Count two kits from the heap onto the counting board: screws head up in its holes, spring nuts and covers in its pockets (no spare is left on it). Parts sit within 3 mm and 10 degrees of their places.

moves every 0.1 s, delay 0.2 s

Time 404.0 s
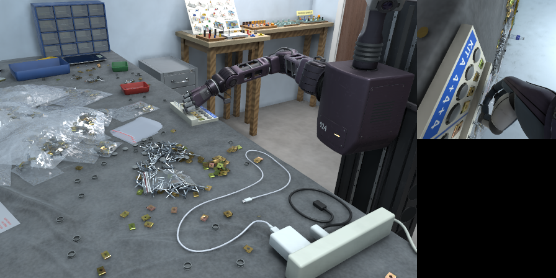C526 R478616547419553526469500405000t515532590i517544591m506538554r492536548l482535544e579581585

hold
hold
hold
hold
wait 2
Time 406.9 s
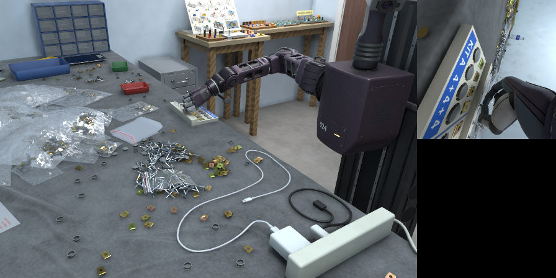C526 R478616547419553526469500405000t516532590i517544592m506538554r492536548l482535544e579581585

Ri500506500
Rt499498500i499505500m500499504r500498502l500500502
Rm500499506r500498503l500500503
Rm500499506r500499505
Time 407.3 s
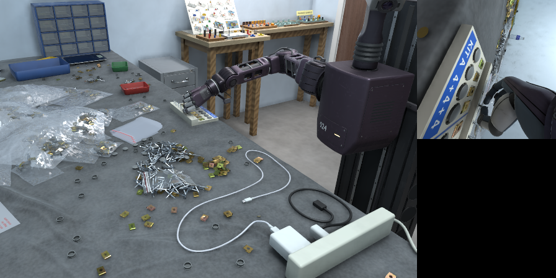C526 R478616547419553526469500405003t515528590i517549592m506537555r492535548l482535544e579581585

R500499499i499500500m500500504r500500504l501499504
Ri499500500m500500503r500500503
R500496499
R500490498r500500502
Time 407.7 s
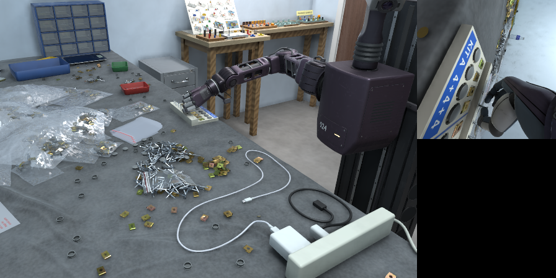C526 R478616547419553526469500405002t514528590i516550591m506537561r492534553l482534548e579581585

R500482493499499496500l500499501e497498500
R500475485498497489500
R502475471496495484500
R503481456495494481500
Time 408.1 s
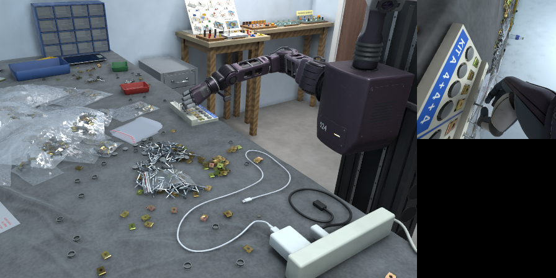C526 R478612546420555525470500405002t514528590i515550591m506537562r492534555l482533550e578580585

R504489446495494480500
R504495441496494480500
R504498440496494480500
R504499440496495480500
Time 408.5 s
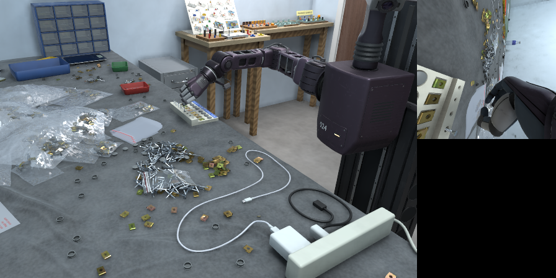C526 R479606526437577514478500402002t514528590i515550591m506537562r492534555l482533550e563576582

R504499439497495480500
R504499440497494480500
R504499440497494480500e454486468
R504499440497494480500e455485463
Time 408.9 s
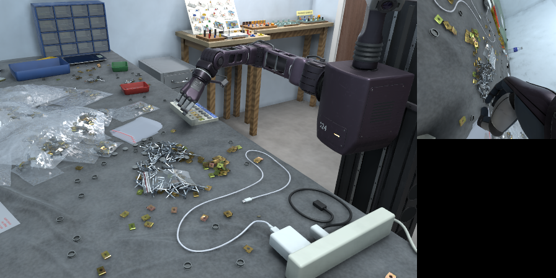C526 R481606506456589508484501401002t514528590i515550591m506537562r492534555l482533550e544572573

R504502443498494480500
R505507445499494480500
R504514456499495481500
R502519469499495482500
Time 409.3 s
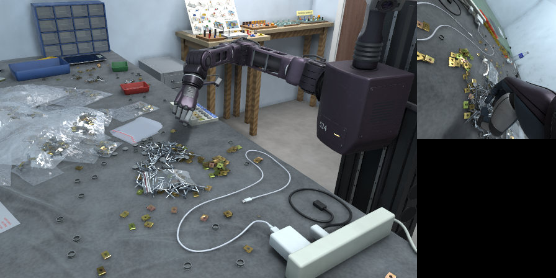C526 R483607482484599501493500400002t514528590i515550591m506537562r492534555l482533550e527567558

R501520483499496486500
R500519491499498492500
R501513497
R501507499500500500500
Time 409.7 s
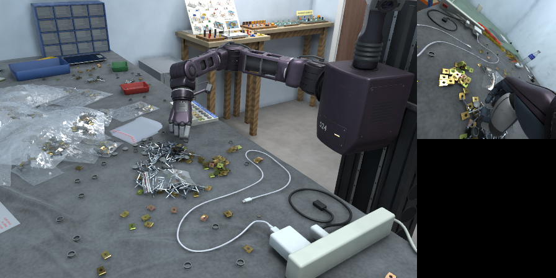C526 R484615473504600500498500400002t514528590i515550591m506537562r492534555l482533550e520571549

hold
hold
hold
hold
